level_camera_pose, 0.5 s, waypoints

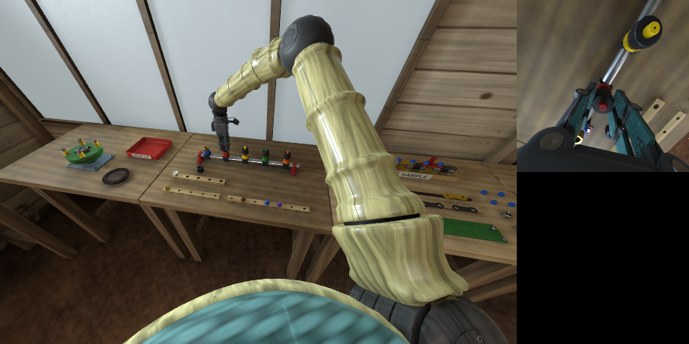R -176 548 787, -1 100 0, 4 0 -100, 30. Head -22 43. Camera 666, 0 68 73, 100 0 0
R456637447499600500504500400030 E500500

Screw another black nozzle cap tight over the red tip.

R456638446500600500557500418044
